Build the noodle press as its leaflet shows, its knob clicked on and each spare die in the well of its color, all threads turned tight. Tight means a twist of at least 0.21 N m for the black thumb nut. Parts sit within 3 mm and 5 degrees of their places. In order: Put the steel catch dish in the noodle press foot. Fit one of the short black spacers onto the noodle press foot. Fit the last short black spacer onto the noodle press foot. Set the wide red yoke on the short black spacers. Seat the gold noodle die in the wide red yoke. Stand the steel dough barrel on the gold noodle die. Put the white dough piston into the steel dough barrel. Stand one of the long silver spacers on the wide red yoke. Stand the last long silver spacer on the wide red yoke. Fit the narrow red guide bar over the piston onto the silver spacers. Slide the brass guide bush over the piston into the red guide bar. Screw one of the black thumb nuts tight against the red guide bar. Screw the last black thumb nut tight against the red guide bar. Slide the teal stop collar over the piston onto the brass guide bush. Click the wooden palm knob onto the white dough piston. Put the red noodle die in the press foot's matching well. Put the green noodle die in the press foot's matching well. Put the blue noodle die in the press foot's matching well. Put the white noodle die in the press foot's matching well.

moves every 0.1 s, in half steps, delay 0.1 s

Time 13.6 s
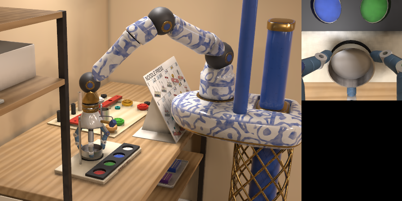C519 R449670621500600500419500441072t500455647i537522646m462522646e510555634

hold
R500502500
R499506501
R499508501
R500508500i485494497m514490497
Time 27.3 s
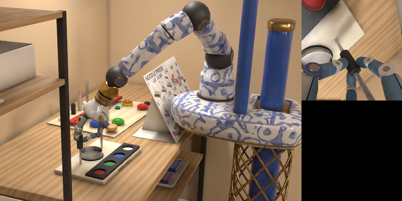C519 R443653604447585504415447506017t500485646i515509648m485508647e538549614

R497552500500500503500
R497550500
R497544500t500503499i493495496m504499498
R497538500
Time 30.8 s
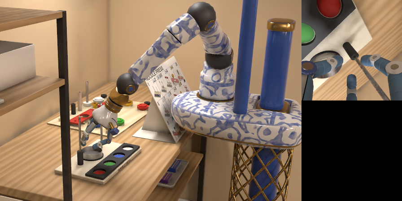C519 R451653605448585503415448503035t500475647i522513646m478513647e542548613

R542408535506494494500
R536410549506494494500
R524420568506494494500m499501500
R513432582506492491500
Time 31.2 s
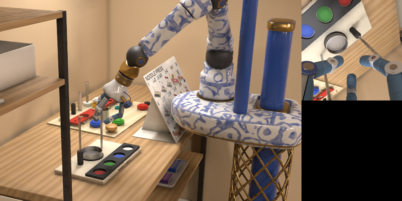C519 R460633613451587503413451497033t500476647i521512646m479512647e553531624

R501448593507490490500
R493460602507488490500
R486474603507488490500
R480486606507488490500
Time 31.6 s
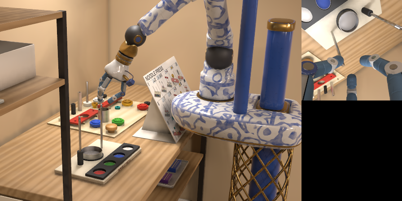C519 R460623634457590503410457488033t500475647i521512646m479512647e553519642

R476498605507488490500
R473506605507488490500e461498537
R469512604507488490500
R468518599506488491500
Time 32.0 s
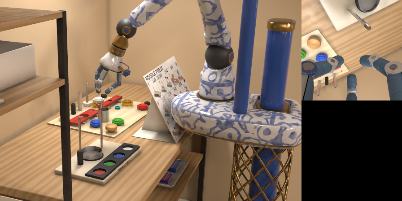C519 R454623661464593503409466476033t500475647i521512646m479512647e542517656

R465524600504488490500
R462528600504488490500
R459532597506488491500
R458534595504488493500
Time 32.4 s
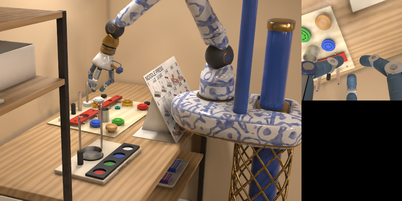C519 R447629680470595504409473467033t500475647i521512646m479512647e532520662

R456536594503488491500
R453538591503488491500
R452538590504486493500e433554541
R452540587504486493500
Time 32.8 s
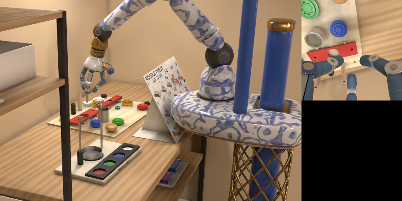C519 R436638703477597503412481457033t500475647i521512646m479512647e512532673

R450540586504488493500
R449542587503488494500
R448544586501488493500
R447546580501488493500
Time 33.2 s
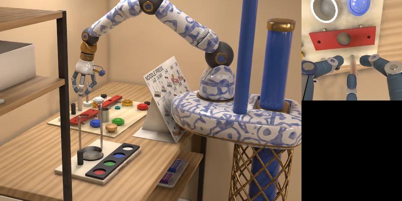C519 R425648722484599503415488448033t500475647i521512646m479512647e499549686

R450548574503490494500
R456546566504490496500
R468538547503492497500
R481528526
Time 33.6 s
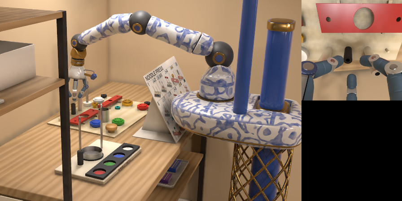C519 R416657736489599503419493442033t500475647i521512646m479512647e492566696

R492514511
hold
hold
hold
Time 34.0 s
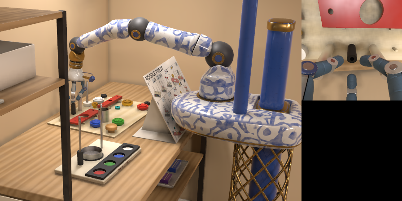C519 R415659738488599504419493441033t500475647i521512646m479512647e491573700

hold
R499516499
R499530499501500499500
R500536500
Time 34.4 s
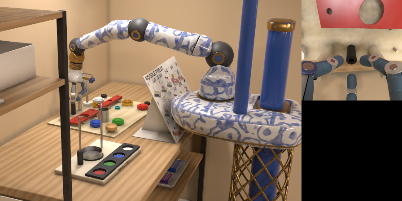C519 R415663738489599504419493441033t500475647i521512646m479512647e490575700

R500534500t500503500i498499500m502499500
R500522500t500505500i496498500m504498500
R500510500t500505500
R501502499t500505500i496498500m504498500
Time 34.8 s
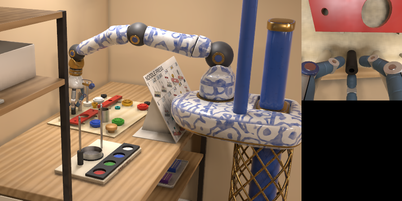C519 R414668738489599504419493441026t500480647i519511646m481511647e490578700

Rt500505500i496498500m504497500
R499500499500498500500t500505500i496498500m504497500
Rt500505500i496498500m504497500
Rt500500499i496498500m505498500
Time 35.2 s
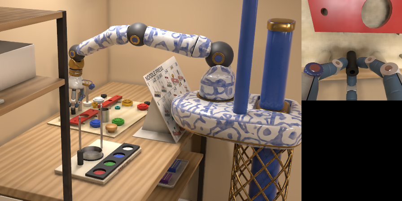C519 R414668738489599504420494441018t500484647i515509647m485509647e490578700

Rt500503498i497498498m504498498
R500500500t500507496i492495495m509495495
Rt500512495i487493492m513493492
Rt500512495
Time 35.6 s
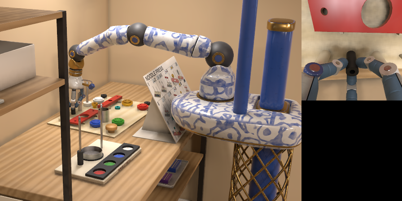C519 R414668738489599504420494441015t500485646i514508646m487507646e490578700

Ri487493493m512493493
hold
Rt500510495i487492493
R500496500
R500484500
R501466499
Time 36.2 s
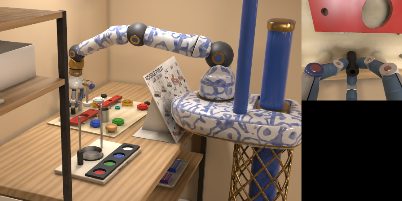C519 R414668738489599504420494441015t500485646i514508646m487508646e490578700

R503444494
R507424487500502500500
R521418470e515424462
R533420454500502497500
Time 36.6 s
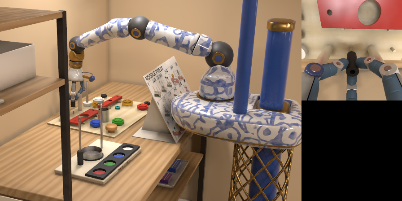C519 R416654735488599504419493441015t500485646i514508646m487508646e492564695

R542432440500504497500
R547444431499504499500
R548454422499504499500
R545464413500504497500
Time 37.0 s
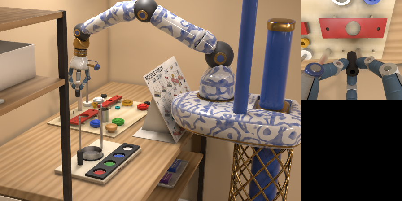C519 R424641724489599504418493443015t500485646i514508646m487507646e498550686

R541470409500506497500
R538472409499506496500
R535474409499504496500
R534474408500504497500
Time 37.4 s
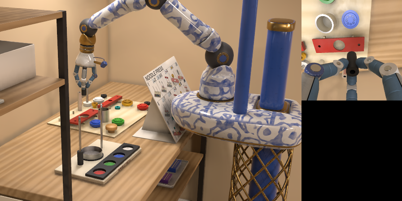C519 R433634704490599504416494446015t500485646i514508646m487507646e507537674

R534474408500504497500e540470450
R535472406497504497500e540472453
R535474409497506497500
R534474410
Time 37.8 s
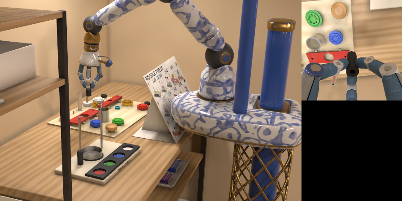C519 R441628683491600504414494449015t500485646i514508646m487507646e517530663

R535474409500504497500
R535474406500506497500
R534476408499504499500
R534478410499504499500
